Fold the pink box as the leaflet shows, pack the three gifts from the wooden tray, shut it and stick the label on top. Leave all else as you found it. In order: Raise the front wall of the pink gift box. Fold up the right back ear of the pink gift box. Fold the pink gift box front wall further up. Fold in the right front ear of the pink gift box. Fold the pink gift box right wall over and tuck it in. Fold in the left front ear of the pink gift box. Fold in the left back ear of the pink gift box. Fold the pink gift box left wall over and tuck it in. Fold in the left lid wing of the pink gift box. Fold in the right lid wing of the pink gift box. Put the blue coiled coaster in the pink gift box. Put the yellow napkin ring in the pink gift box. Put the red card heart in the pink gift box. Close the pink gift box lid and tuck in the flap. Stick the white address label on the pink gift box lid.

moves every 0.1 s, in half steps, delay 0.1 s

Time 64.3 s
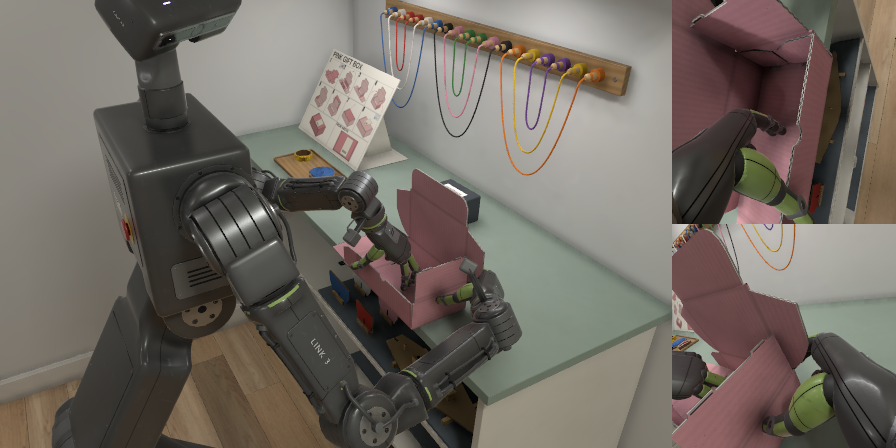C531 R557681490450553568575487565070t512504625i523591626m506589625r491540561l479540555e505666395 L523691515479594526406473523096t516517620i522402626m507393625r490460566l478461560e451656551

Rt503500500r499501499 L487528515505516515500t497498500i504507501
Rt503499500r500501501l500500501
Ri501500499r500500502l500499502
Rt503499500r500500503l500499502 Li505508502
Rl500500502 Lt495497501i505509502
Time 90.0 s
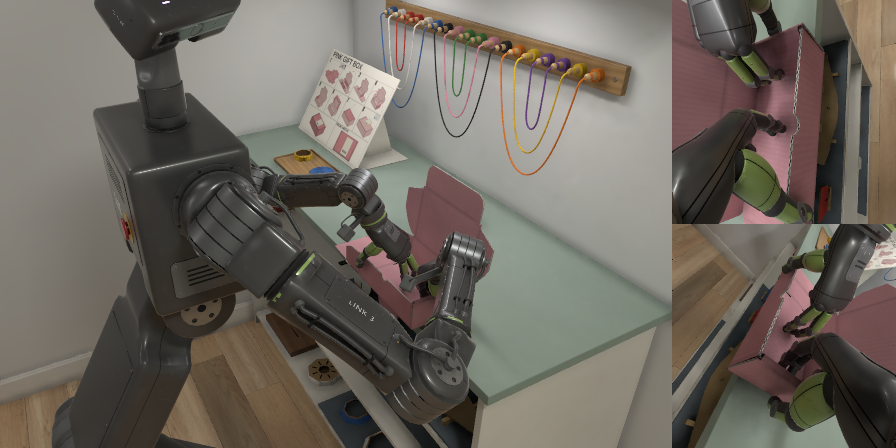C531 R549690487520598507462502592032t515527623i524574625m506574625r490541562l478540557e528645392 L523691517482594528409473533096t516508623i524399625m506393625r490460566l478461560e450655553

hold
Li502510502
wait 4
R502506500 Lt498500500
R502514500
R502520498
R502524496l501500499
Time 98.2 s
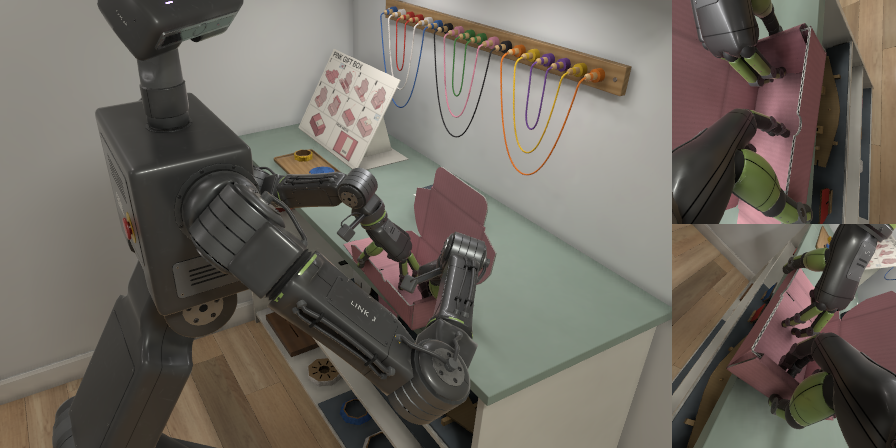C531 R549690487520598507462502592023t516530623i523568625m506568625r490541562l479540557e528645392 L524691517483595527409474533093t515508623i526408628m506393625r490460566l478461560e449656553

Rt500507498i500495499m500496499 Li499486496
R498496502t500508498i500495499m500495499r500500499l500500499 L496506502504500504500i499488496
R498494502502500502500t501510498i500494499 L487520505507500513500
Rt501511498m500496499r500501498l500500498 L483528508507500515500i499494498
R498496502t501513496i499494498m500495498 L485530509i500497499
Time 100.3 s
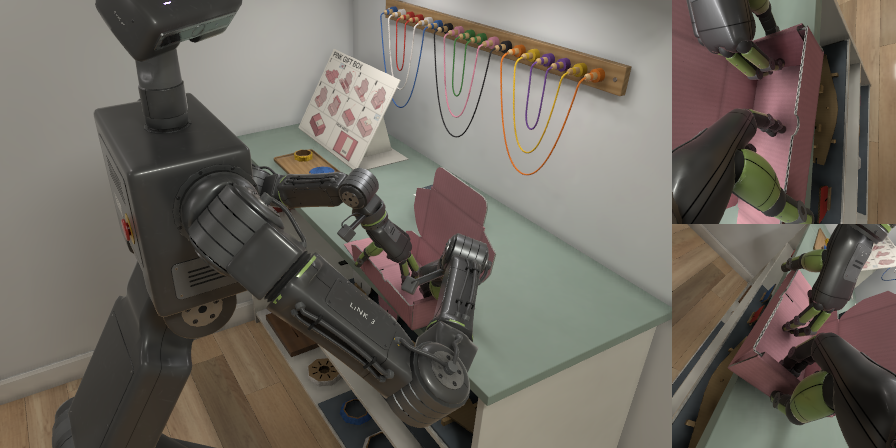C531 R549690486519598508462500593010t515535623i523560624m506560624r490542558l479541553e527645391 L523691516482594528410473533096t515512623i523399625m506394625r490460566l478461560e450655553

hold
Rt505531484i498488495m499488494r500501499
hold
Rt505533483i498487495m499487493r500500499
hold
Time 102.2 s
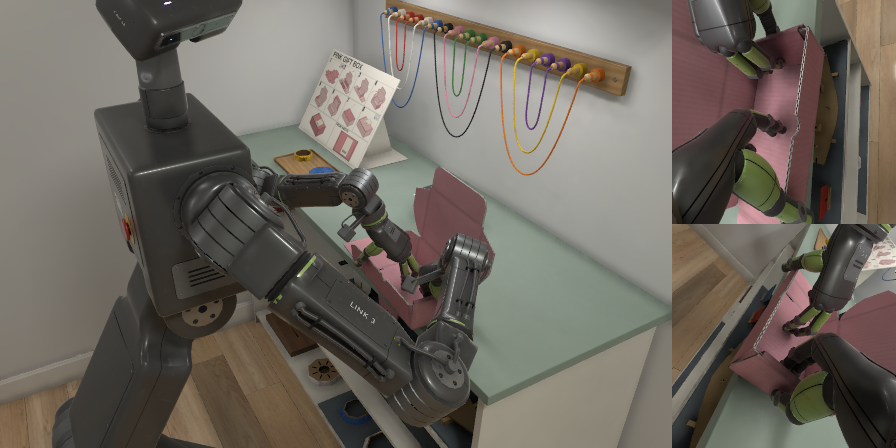C531 R549690486519598508462500592008t516537623i523559625m506559624r490542557l478542551e527645391 L523691517482594528410473533096t515512623i524400626m506394625r490460566l478461560e450655553

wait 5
R497494508
R497504508t504526488i499489496m500489495r500501499
R497514508t504522491i499492497m500492496
R497522506t503519493i499494498m500494497
R497522506t503517494i499496499m500495498
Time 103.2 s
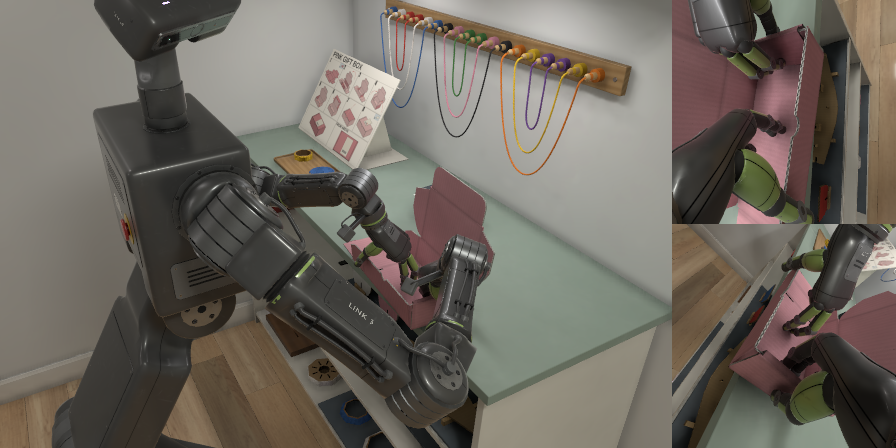C531 R549690486520598509462499593008t515536623i523559624m506559623r490543556l478542551e527646391 L523691517482594529410472533096t515512623i523399626m506394625r490460566l478461560e450655553

Rt502515495i499495498 L487530509
Rt502514495i499496498m500497499
Rt501513495 Li503510502
Rt501513496i500497499
Ri500498500m500498500
R500516502t502513496
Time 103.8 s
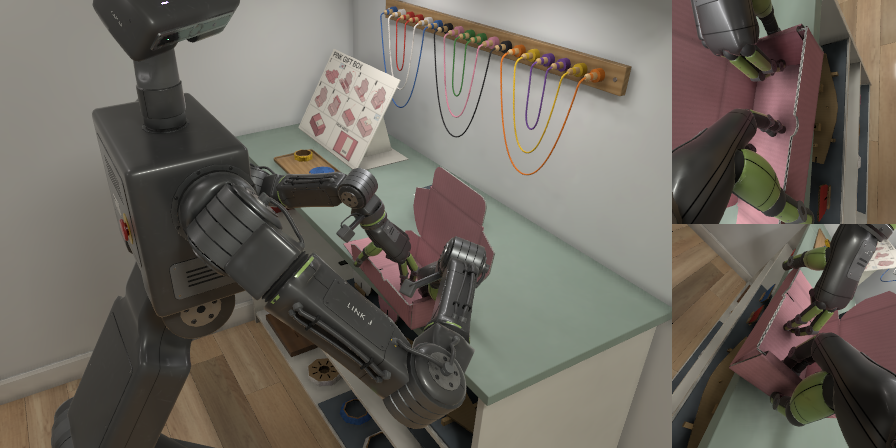C531 R549691487520598509462499593010t515534623i523558624m506558623r490543555l478542551e527646391 L523691517482594529410473533096t515512623i523399626m506394625r490460566l478461560e450655553

Li504510502
hold
R500518502t502512496
R500524502
R500530502
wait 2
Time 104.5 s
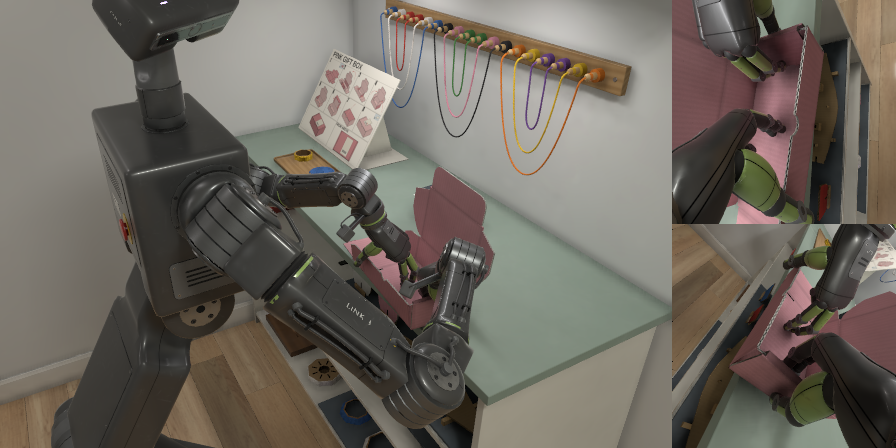C531 R549692487521597510462499593011t515532623i523559624m506559623r490543554l478542551e527646391 L523691517482594529410473532096t515512623i523398625m506394625r490460566l478461560e450655553

hold
hold
hold
hold
hold
hold
hold
hold
hold
hold
hold
Li504511502
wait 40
R498520500
R498512500t501512497 L487530509507502515500
R500504500m500499499 L489530509507506515500
R500498500t501511497i500498499 L489530511507510515500
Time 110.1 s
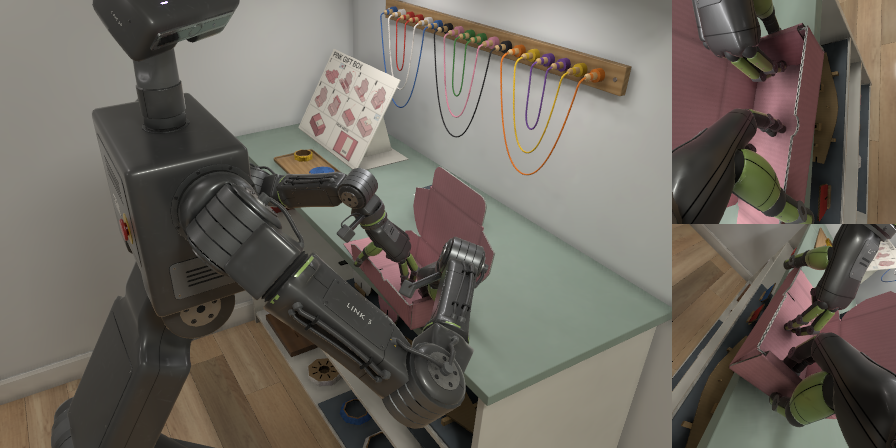C531 R549692487521597509462500593011t515533623i523559624m506559624r490543554l478542551e527646391 L523691517482594529410473533096t515512623i524399625m506394625r490460566l478461560e450655553

R500498502t501510497 L487530513507512515500
L487530513507514515500
Rt501509498 L487530515507514515500
L487530515507514515500
Ri499496499m499497499 L489530515507514515500t496499500
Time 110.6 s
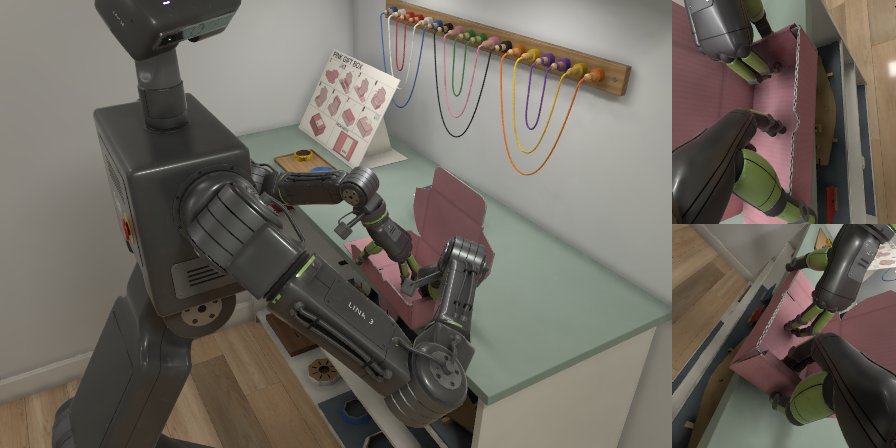C531 R549691487520598508462500593012t515533624i523560624m507560624r490544555l478542551e527646391 L524691518485594531414472542096t518513622i523400625m506394625r490460566l478461560e450654555

Rt501510497m499496499 L489530515507514515500t495499500
Lt494498500
hold
hold
Lt495498499
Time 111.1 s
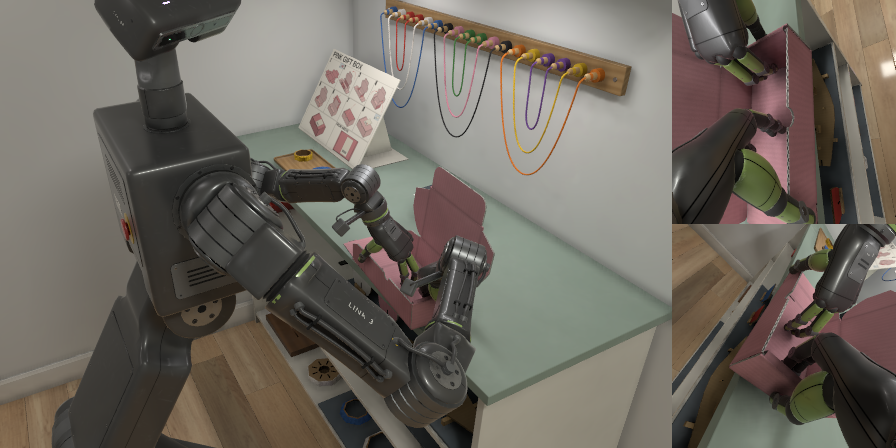C531 R549691487520598508462500593011t515533624i523559625m506559624r490544555l478542551e527646391 L525691518487594532417472548096t517512623i523400625m506394625r490460566l478461560e450653556

hold
R498500502 Lt495496500
Lt494495501
Rt501509497i500497499m500497499
Rt501510497 Lt495495501
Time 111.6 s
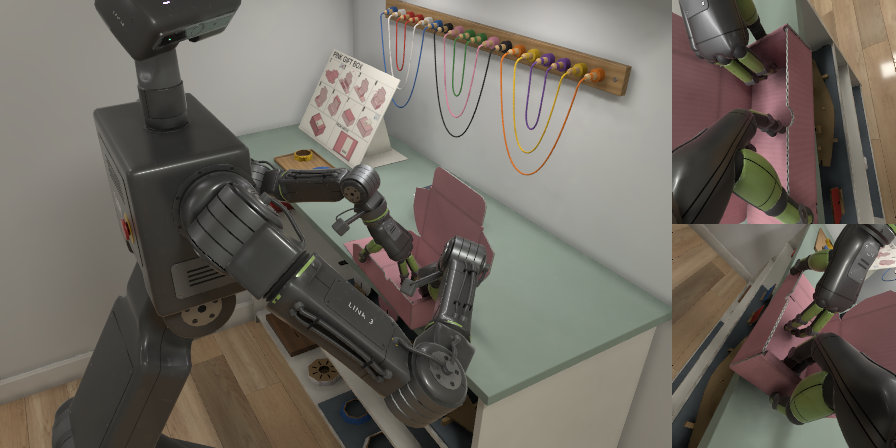C531 R549691487520598508462500593011t515533624i523559625m506559624r490544555l478542551e527646391 L524691519487594531417472548096t515511622i523400625m506394625r490460566l478461560e450653556

hold
hold
Lt497497501
hold
hold
Lt497497500
L487530511509502513500
hold
hold
hold
Lt497497500
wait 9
Li503510502
hold
hold
hold
R498496502t502514495i499495498m500495497r500499501
R498492502t504528488i498488495m500488494r500499502l501500501
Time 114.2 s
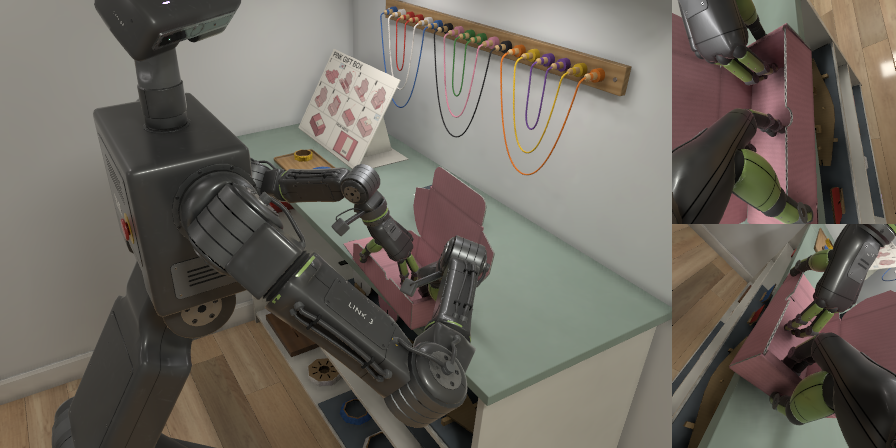C531 R549691487520598508462500593011t515533624i523559624m506559624r490544555l478542551e527646391 L525691519487594532417472549096t516509623i524399625m506394625r490460566l478461560e450653556

Rt506540478i497481492m499482490
Rt506540477
Rt506541476m498485492r499500500
Ri497485493r500500499l500500499
hold
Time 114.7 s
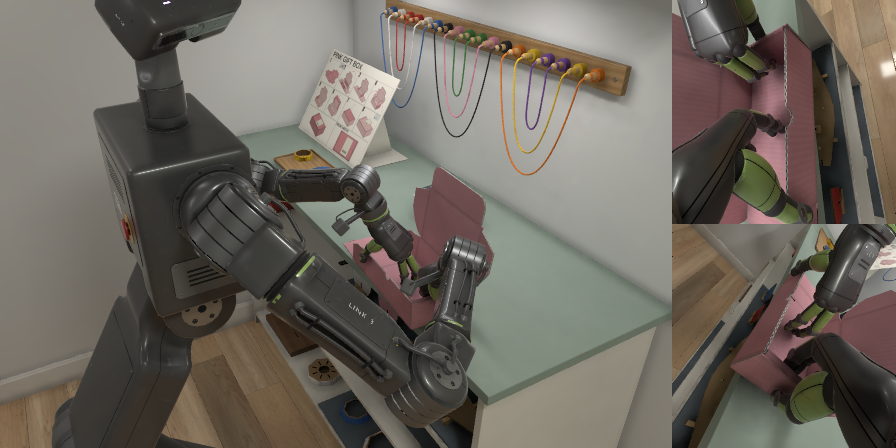C531 R549691486520598508462500592003t515536623i523554623m508555622r490544556l478542552e527646391 L525691519487594532417472549096t516509623i524400625m506394625r490460566l478461560e450653556

Rt507540476
hold
Li502510502
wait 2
R498502504
R498512504t506537480i501488495m497487493
R498522504t505534483i501490496m497489495
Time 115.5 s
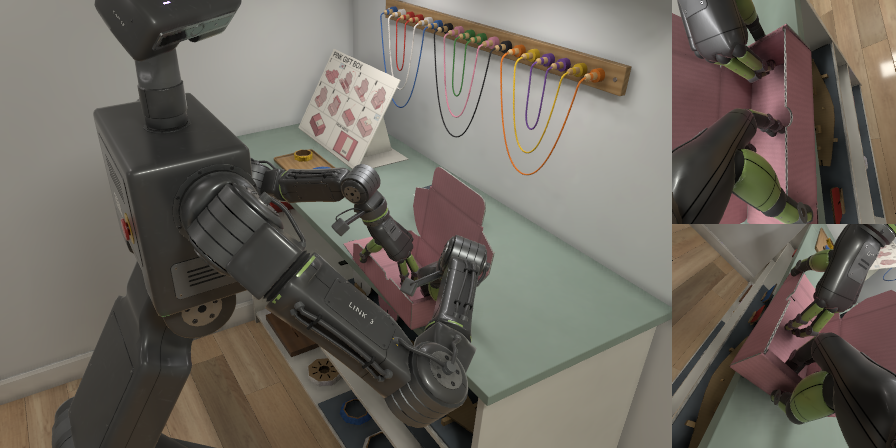C531 R549691486520598508462500592003t515536623i520554623m508554622r490544556l478542551e527646391 L524691519487594532417472549096t516509623i523399625m506394625r490460566l478461560e450653556

R498530504t505532484i500492497m497490495
Rt503530486i498491496m497492496
R498530502t503529487 Li504510502
Ri499492496 L489530511
Rt503528488i499493497m499493497
Lt499499501
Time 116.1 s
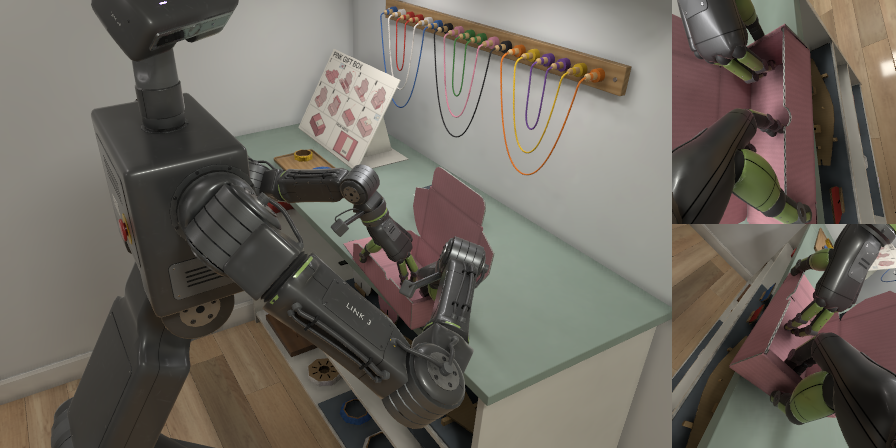C531 R549691487521597509462500593004t515535624i522553623m506554622r490544555l478542551e527646391 L524691519487594532417472549096t514508623i522398625m506394625r490460566l478461560e450653556

Li505511503
hold
Lt499499500
hold
R498532502t503527489
R498538502 Lt499499500i505510502
R498540502
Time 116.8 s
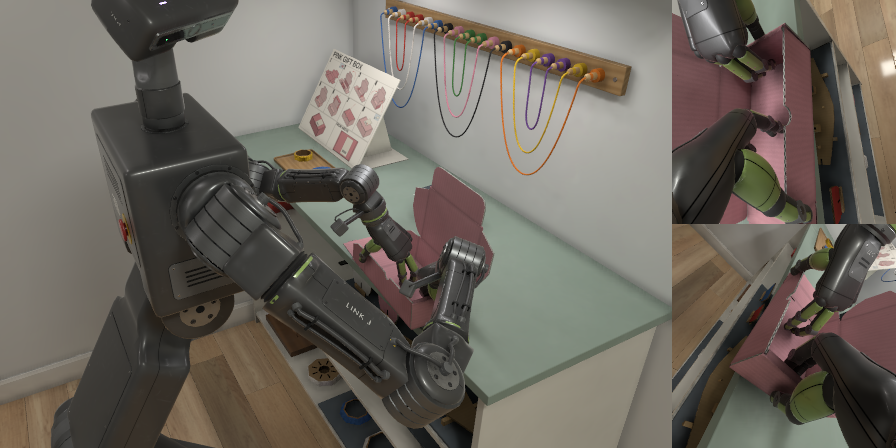C531 R549691487521597509462500593004t515535624i522553623m505554623r490544555l478542551e527646391 L524691519487594532417472548096t515508623i523399626m506394625r490460566l478461560e450653556

hold
R498540500 Lt500500499i505510502
hold
R498540500 Lt500499500
hold
hold
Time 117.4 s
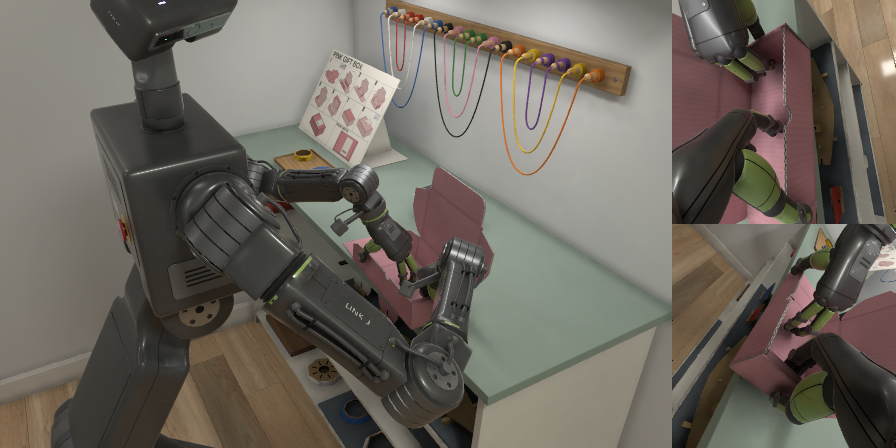C531 R549692487521597509462500593004t516534624i522553623m505553622r490543554l478542551e527646392 L524691519487594532417472548096t515508623i523398625m506394625r490460566l478461560e450653556

hold
Li505511502
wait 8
Li504511502
hold
Rt502526490i500495499m500496498
R498542500t502523491i500497499m500497498
Rt502521492m501498499
Rt502521493i500498499
Rt501520493
Rm500499500
Rt501520494i499499500
Rt501519494
hold
hold
Lt500499500
hold
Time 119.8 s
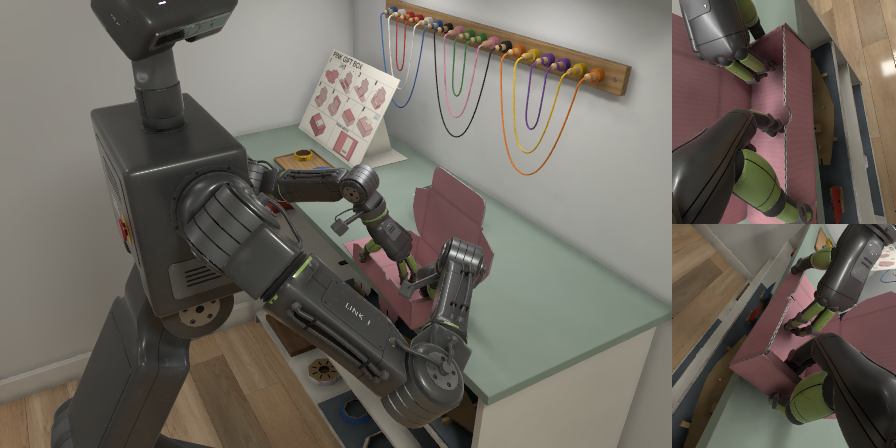C531 R549692487522597509462500593006t516532624i522553623m506554623r490543553l478542551e527646392 L524691519487594532417472548096t516508623i524398625m506394625r490460566l478461560e450653556

hold
Lt500499501
hold
Rt501519494
hold
Lt499500500
Ri500499499 Lt499500499
hold
hold
Lt499500500
hold
hold
hold
Lt499500500
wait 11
Li503511502
hold
hold
Li503511503
Rt502523492i500497499m499497499r500500503
R498528498t504536483i499490496m499491495l501500501
R498516498t505544476i498486493m499487492 Li504510502
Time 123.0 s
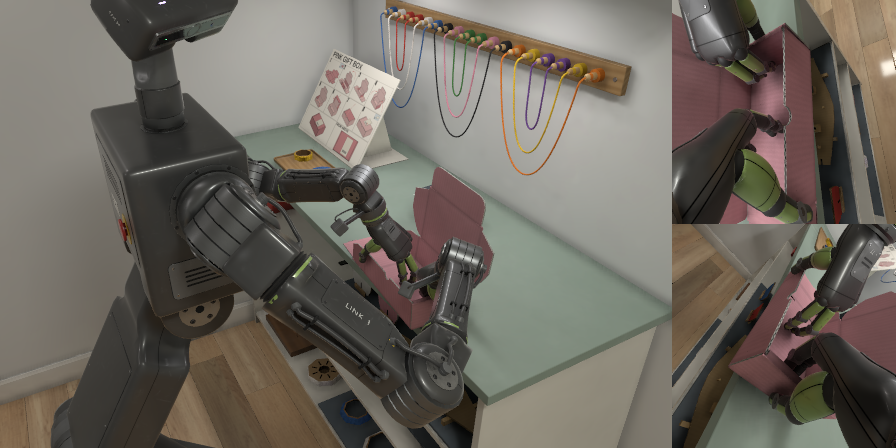C531 R549692487522597509462500593006t516533624i522553623m506553623r490543553l478542551e527646392 L524691519487594532417472549096t515508623i523399626m506394625r490460566l478461560e450653556

R498504498 Li504510502
R498492500t506544475i497485493m499486492
R498492502
R496492502t506542476m499485491l500500499
Lt497499500
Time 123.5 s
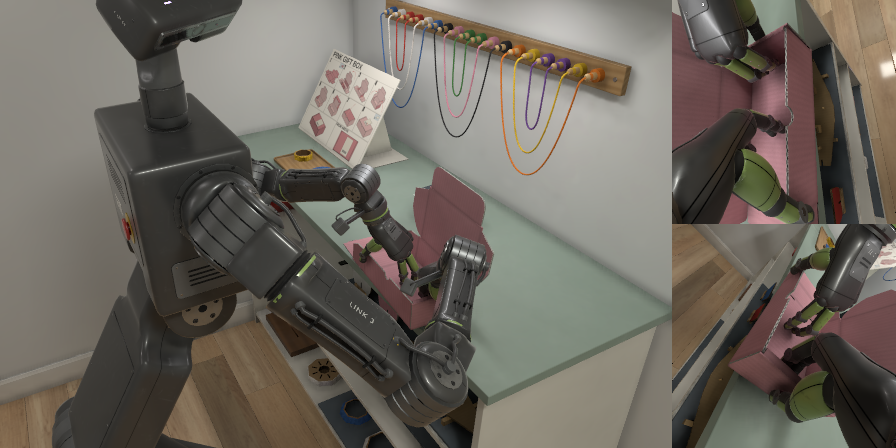C531 R549691487521598508462500593003t517535624i528553623m508553623r490543555l478542552e527646391 L525691519487594532417472549096t517509623i524400626m506394625r490460566l478461560e450653556

hold
R496494502500500502500
hold
Ri492484491 Lt497498500i502509501
hold
Lt496498500i501509502
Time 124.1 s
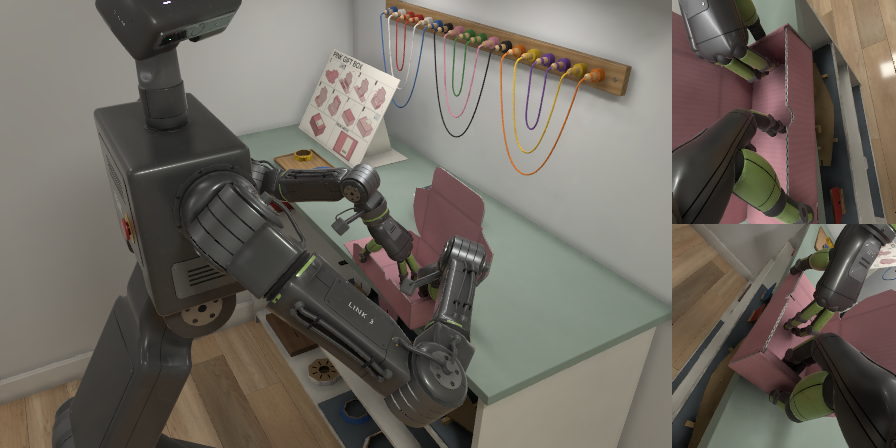C531 R549691487520598508462500593003t517535624i523553623m507554623r490544555l478542551e527646391 L525691519487594532417472549096t516509623i524400626m506394625r490460566l478461560e450653556

Li501510502
Li501509502
R498498502
R498508502
R498518502
R498530502
R498536500
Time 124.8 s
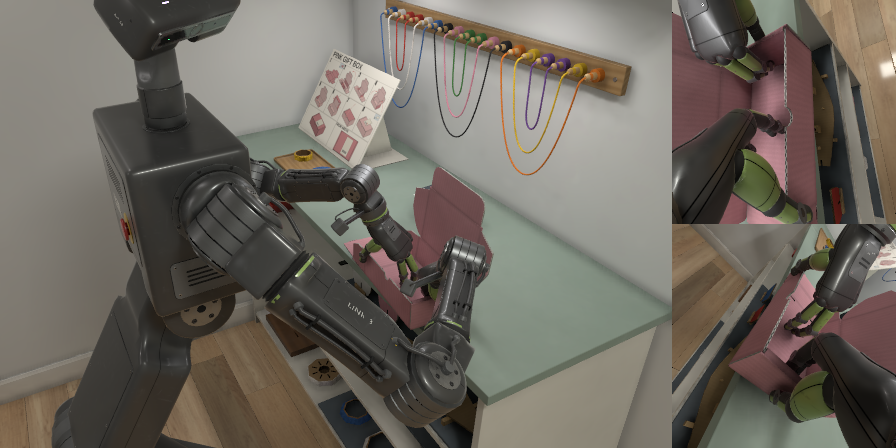C531 R549691487520598508462500592003t516535624i520553623m507553623r490544555l478542550e527646392 L524691519487594532417472549096t515509623i523400626m506394625r490460566l478461560e450653556

R498538500
Rt505543475i500485493r500500501
Lt499500500i504510502
hold
Lt500499500
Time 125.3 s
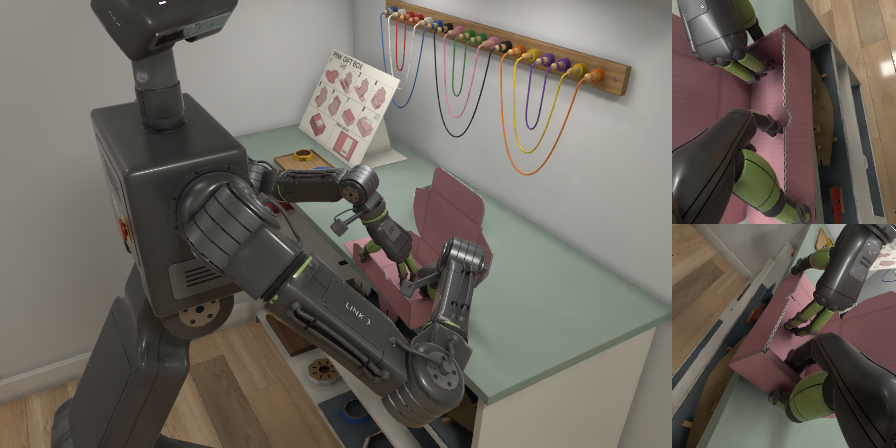C531 R549692487521597509462500593003t517534624i524552623m507552622r490544554l478542550e527646392 L524691519487594532417472549096t514508623i522399625m506394625r490460566l478461560e450653556

Ri495487493m498487492 Lt500499500
hold
Lt500500501i504510502
hold
R498540500 Lt501500500
R498544500 Li504510502
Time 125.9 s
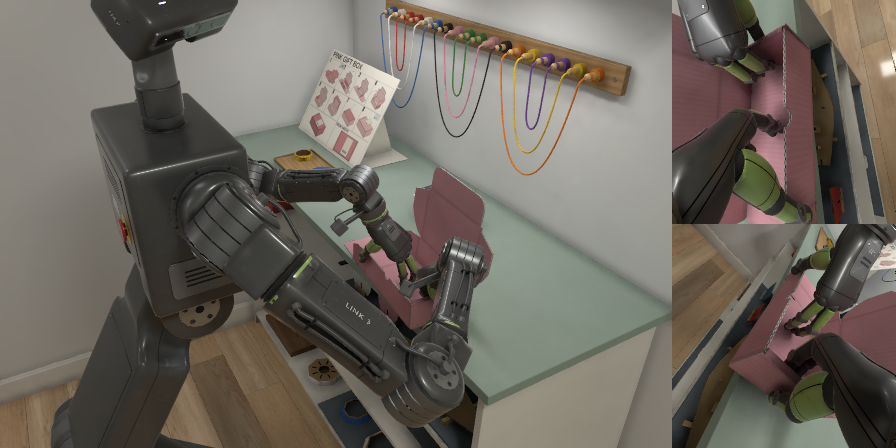C531 R549692487521597509462500592003t517534624i522552623m504552622r490544554l478542550e527646392 L524691519487594532417472549096t515509623i523399625m506394625r490460566l478461560e450653556

R498546500
Lt500502500i505510502
Lt500503500
Lt500503500
Lt500502500
hold
hold
hold
hold
Lt499499500
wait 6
Lt500500499
Lt500498499
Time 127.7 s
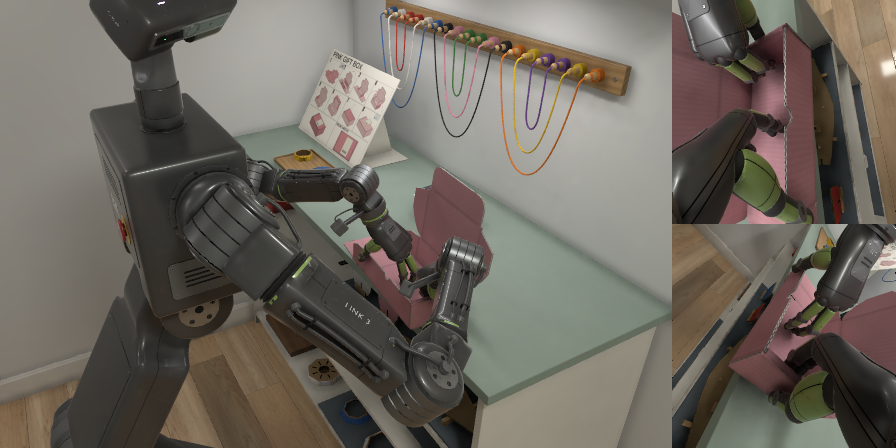C531 R549692487522597509462500592003t517534624i522552622m504552622r490543554l478542550e527646392 L524691519487594532417472549096t515512623i524399625m506394625r490460566l478461560e450653556

Rt503537482i498490496m501491495 Lt500499500
Rt502530487i499493498m501494497 Lt500500501
Rt501526489i500495498m501496498 Li504510502
Rt501523492i500497499m500497499 Lt500501500
Rt500521493i500498499m500498499
Rt500519494i500499500m499499500
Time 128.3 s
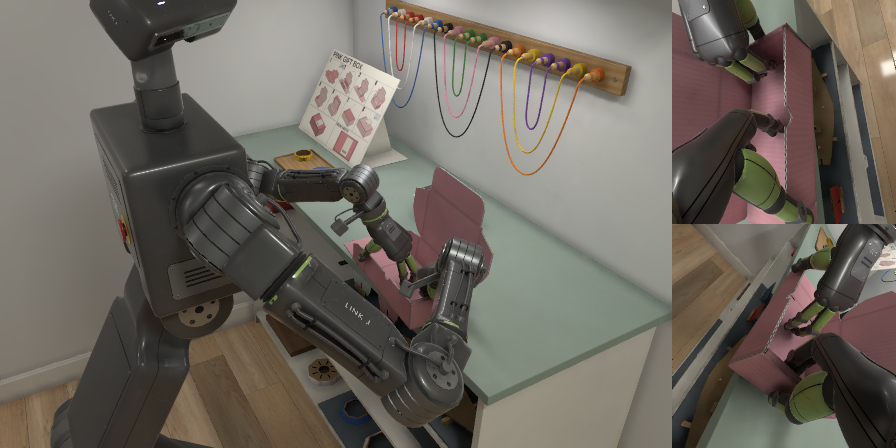C531 R549692487522597509462500593005t517533625i522552623m506552622r490543554l478542550e527646392 L524691519487594532417472549096t515512623i524399625m506394625r490460566l478461560e450653556

Rt500519494m499500500
Rt500518494i499500500
hold
Rt500518495i500500499 Li503510502
Rt500517495i501500500
hold
Rm501500500
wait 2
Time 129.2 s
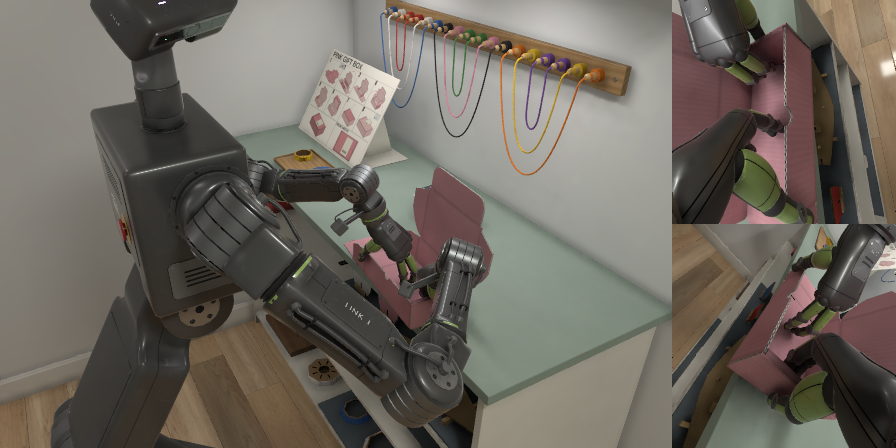C531 R549692488522597509462500593007t517531625i523553624m506553622r490543553l478542550e527647392 L524691519487594532417472549096t515512622i524399625m506394625r490460566l478461560e450653556

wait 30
R496540496t500520493i499498499m499498499l501500501
R496538496t502531488i498493497m499493497r500500504l501500502
Rt503538482i498489495m499490495
Rt503539482r500500503l500500501 L489526509
L489504505
R496538496l500500499 L490478503505500513500
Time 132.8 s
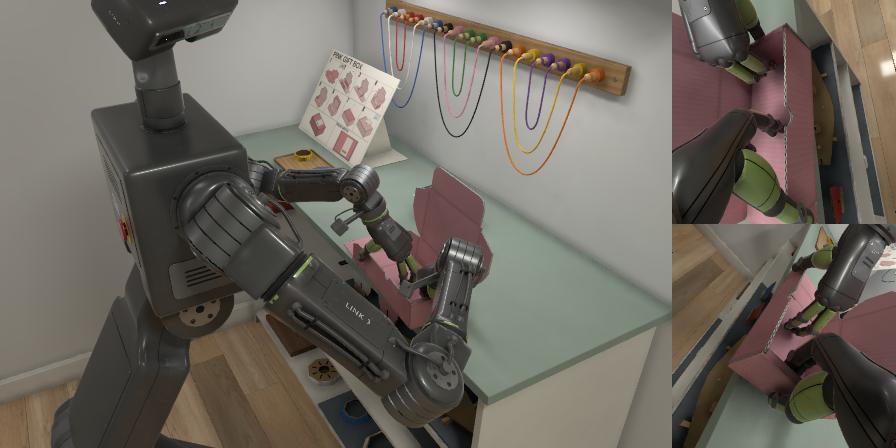C531 R549692488523597509462500592004t517532625i523551623m506551622r490543553l478541552e527646392 L524691519487594532417472549096t515512622i524398625m506394625r490460566l478461560e450653556

L492448521497496512500i501508502
L492426545485492509500t500499501i499496500
L488434561477488508500i498489498
L490450567473486508500t500498501m500502500
L491466570471484507500i498494498
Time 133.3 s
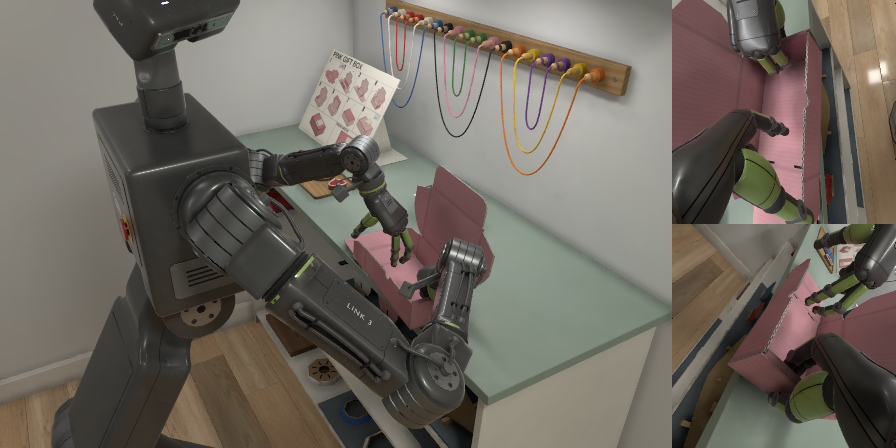C531 R549692487522597509462500593003t517533625i523551623m506551622r490543553l477541551e526646392 L520678526478595523417470547096t515512623i525402627m506394625r490460566l478461560e450648561

L493478572469484507500t500498501i499499500m500503501
L493486570467484509500
L494486568467482509500t500497501m500501500
L496490560469482507500t500490502i500502500m500504500r500500499l501500499
L499494552469482507500t500498501i500502500m500502500l501500500
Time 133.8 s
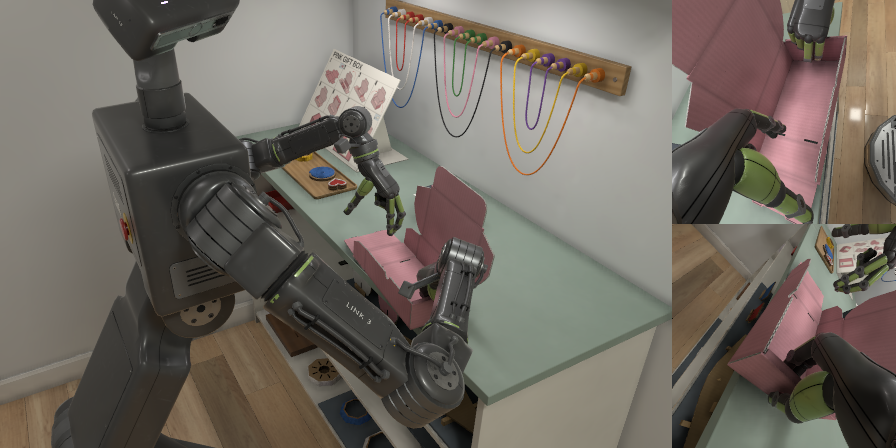C531 R549692487522597509462500593003t517533625i523551623m506551622r490543553l477541551e526646391 L517671544471595490412477541096t515509624i524398626m506397626r490460566l478461560e442645568

L504498545469484509500t500494501i500502500m500503500l500500499
L508502539467484509500t500504499i500499500m500499500l500500501
L515506536467482507500t500498500i500501500m500502500l500500499
L519510534469482507500t500503499i500499500m501500500r500500501l501500500
L523512532469484507500t500496501i500502501m500503500r500500499l500500499
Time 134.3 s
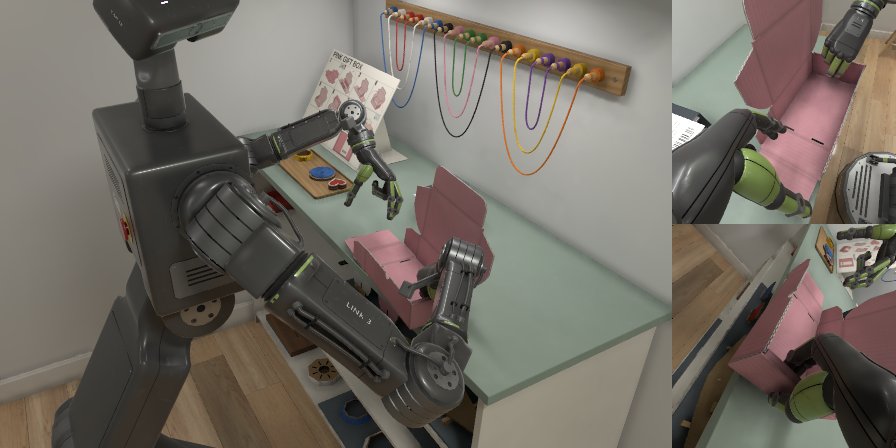C531 R549692487522597509462500593003t517533625i523551623m506551622r490543553l477541551e526646391 L518670554469585457407483532090t515505625i524400626m506400626r490460566l479461560e441645569

L527514531469484507500t500502500i500500499m500499500r500500501l500500501
L532516527469482507500t500496501i500503500m500502500r500500499l500499500
L536518521471484507500t500488501i500506501m500506500r500500498l500499498
L549522511482490504500t500476501i500509501m500512500r500500497l501500497
L559524494t501470499i499511500m500514499r500500497l501500497
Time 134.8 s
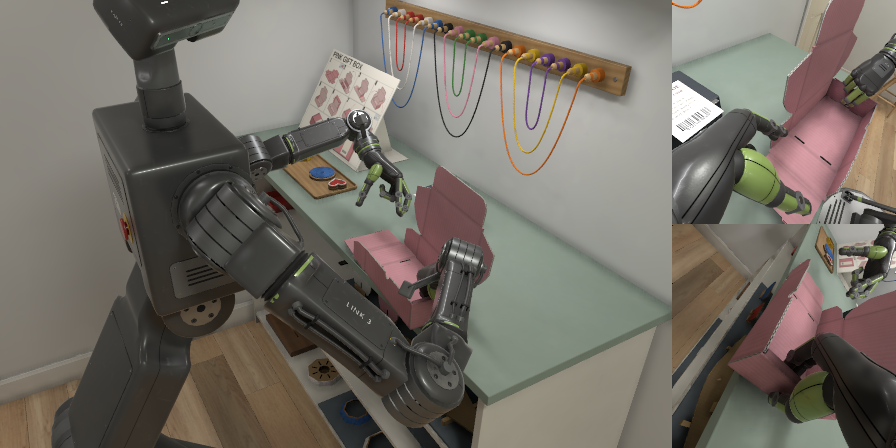C531 R549692487522597509462500593003t517533625i523551623m506551622r490543553l477541551e526646391 L525673561474566430404485522080t515500626i523407628m506403626r490460565l479460559e450642567

L554526461t500513498i501488497m500494500r500500502l500500502
L543528432i501486496r500500502l500500502
L529522424i501488497m500489500
L520512436r500500501l500500501
L512506461
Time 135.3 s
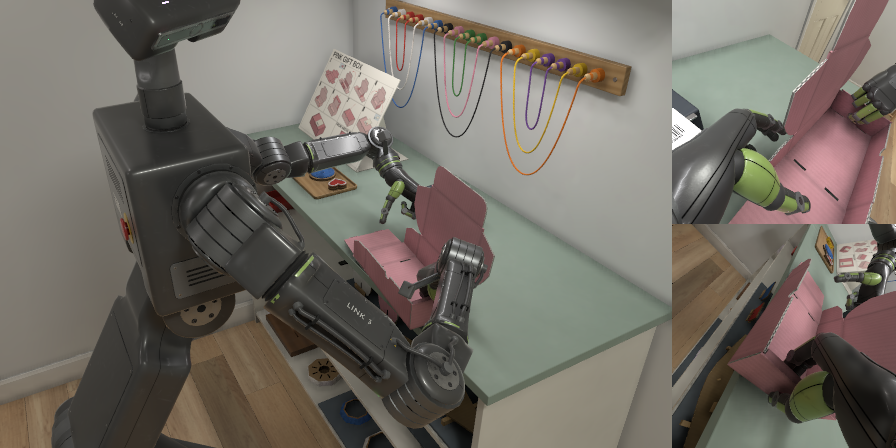C531 R549692487522597509462500593003t517533625i523551623m506551622r490543552l477541551e526646391 L538679549474564428403485521085t515502625i524402626m506402626r490460565l479461559e460642559

hold
hold
hold
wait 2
L504502502
L506502503
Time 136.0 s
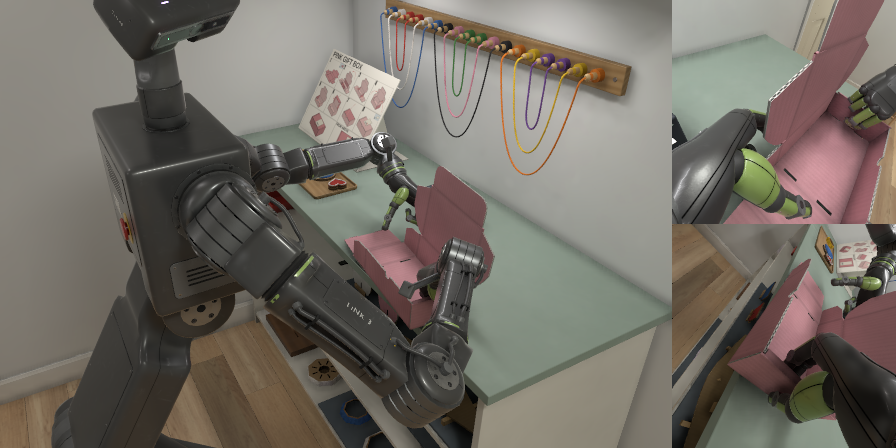C531 R549692487522597509462500593003t517533625i523551623m506551622r490543553l477541551e526646391 L539680544475564428403485521088t515504625i524401625m506401625r490460566l479461559e460644557

hold
hold
hold
L496500498
L490500495
L488498495
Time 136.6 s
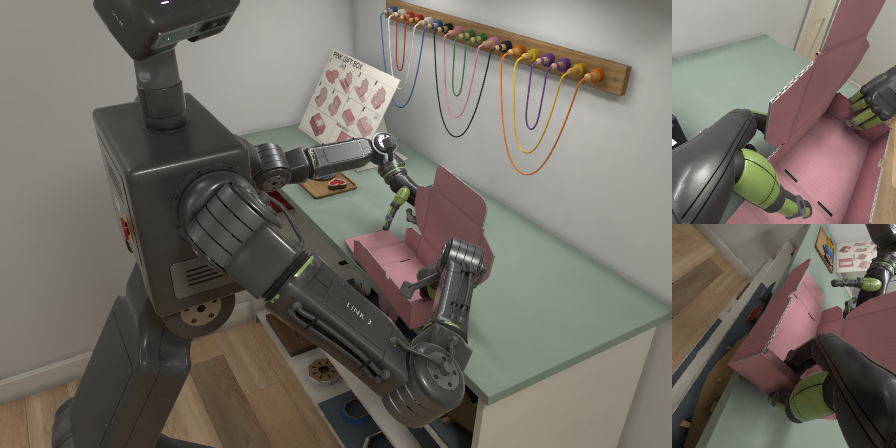C531 R549692487522597509462500593003t517533625i523551623m506551622r490543552l477541551e526646391 L539680544475564428403485521088t515504625i524401625m506401625r490460566l479461559e460644557

L488496495
L488498495500502502500
L488498495
L492500495i501505501
L496502496i501506502
